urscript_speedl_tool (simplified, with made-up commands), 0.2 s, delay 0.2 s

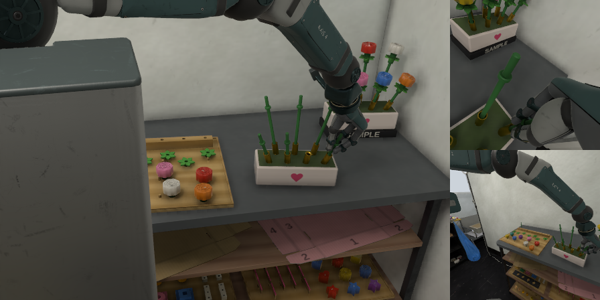R 275 558 966, -32 94 14, 92 27 29, 0, tips 14 35 125, 24 50 126, 6 50 126. Base. Camera 669, 1 51 86, 100 -2 0

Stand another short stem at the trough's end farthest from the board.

speedl(in_tool([-0.005, 0.001, -0.059, 0.00, 0.00, 0.00]), a=5)
rq_move(168)
set_thumb([0.005, -0.031, -0.005])
set_index([-0.003, 0.066, -0.018])
set_middle([0.000, 0.084, -0.006])
set_base([0.000, 0.000, 0.00])
